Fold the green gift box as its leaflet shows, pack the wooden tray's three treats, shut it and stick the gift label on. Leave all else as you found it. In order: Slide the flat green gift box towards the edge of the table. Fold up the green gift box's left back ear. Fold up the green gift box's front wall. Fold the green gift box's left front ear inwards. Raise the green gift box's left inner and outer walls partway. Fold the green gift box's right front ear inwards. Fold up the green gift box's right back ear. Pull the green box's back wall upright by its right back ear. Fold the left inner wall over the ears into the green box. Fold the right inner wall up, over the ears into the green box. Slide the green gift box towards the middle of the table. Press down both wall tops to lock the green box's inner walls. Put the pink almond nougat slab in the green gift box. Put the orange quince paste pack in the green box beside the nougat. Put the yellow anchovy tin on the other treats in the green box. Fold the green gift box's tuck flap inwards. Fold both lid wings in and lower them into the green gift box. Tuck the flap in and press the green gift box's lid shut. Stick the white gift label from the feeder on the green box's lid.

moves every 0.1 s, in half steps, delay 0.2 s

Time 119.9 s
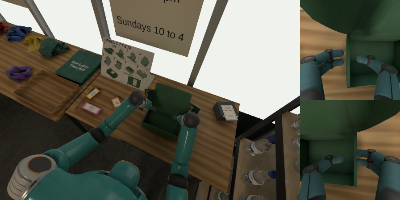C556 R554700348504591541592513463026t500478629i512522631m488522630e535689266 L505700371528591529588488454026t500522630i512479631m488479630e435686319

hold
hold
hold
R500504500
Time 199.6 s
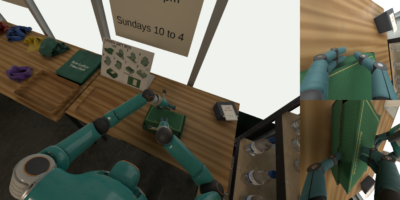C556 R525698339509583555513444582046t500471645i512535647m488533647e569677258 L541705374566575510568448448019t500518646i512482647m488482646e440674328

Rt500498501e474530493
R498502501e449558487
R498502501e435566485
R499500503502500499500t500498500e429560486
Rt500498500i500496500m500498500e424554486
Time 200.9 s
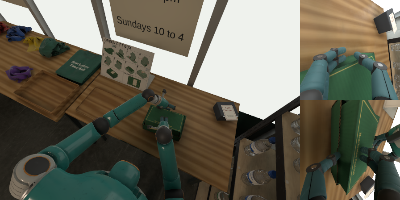C556 R525698339509583555513444582048t500467646i512533647m488532647e532699253 L541705374566575510568448448018t500518646i512482647m488483646e440674328

hold
R502498495i500497499 L500494500
R504486471502502499500 L502466504
R516474450505502497500 L501440506498498501500
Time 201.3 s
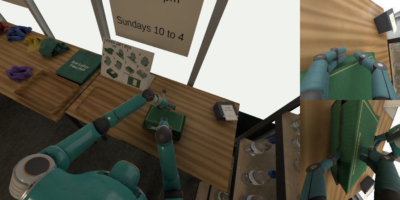C556 R525698339509583555513444582047t500467646i512532647m488532647e532699253 L541705374566575510568448448018t500518646i512482647m488483646e440674328

R549478445511504495500 L490438494495498503500
R582488449512506492500i500501500 L476454474489500505500
R594492461513506491500 L464468453485500505500
R593490472513506491500i500502501 L456476437485500505500
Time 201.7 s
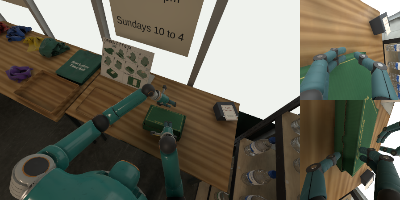C556 R532694329513579559514439578046t500467646i512530646m488532647e535702247 L539694373565576508569447450018t500518646i512482647m488483646e441670330

R593486490515508490500 L455490431488500503500
R593482508517508489500i500501500 L464500431492500502500e463532489
R596484520517508489500 L476508443
R597486526517508489500 L484512459
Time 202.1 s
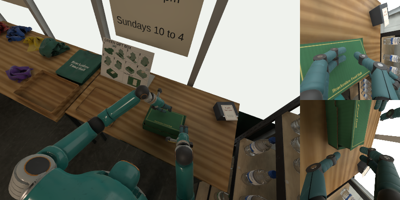C556 R553691325522571567512430570047t500467646i512532647m488532647e544704236 L530689359562578502570445455018t500518646i512482647m488483646e434675329

R597494526517508489500 L491522473
R596498522515508490500 L495530480
R596502522512506492500 L496532482
R596502522512506492500 L495534485
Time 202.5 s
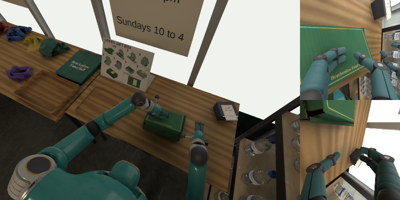C556 R574688330531561573510421561047t500467646i512532646m488532647e551702232 L527692351562578501571445456018t500518646i512482647m488484646e429680326

R596502522512506492500 L497534488m500498501
R594504523513506494500 L498530492
R595504525513506494500 L498520496m500497502
R595504525512506492500 L500502500
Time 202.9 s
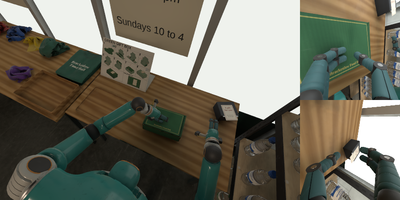C556 R595688335537552577508416553047t500467646i512532646m488532647e558700230 L526699348562578501571445456017t500518646i512482647m488485646e427684323

R593506526512504492500 L501468502m500495502
R594508528510504493500 L501444502
R595508529510506493500 L497450504501500502500m500499500
R585508528510506493500 L492474506499500503500m500501499
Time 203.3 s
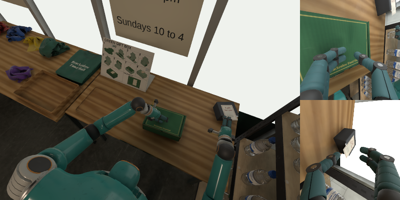C556 R616689341542544580506411546047t500467646i512532646m488532647e563696231 L526696348562578501571445456019t500518646i512482647m488482647e427685323

R550506516 L479486512499500503500
L469490518499498503500
L454492525499498503500
L444496532499500503500
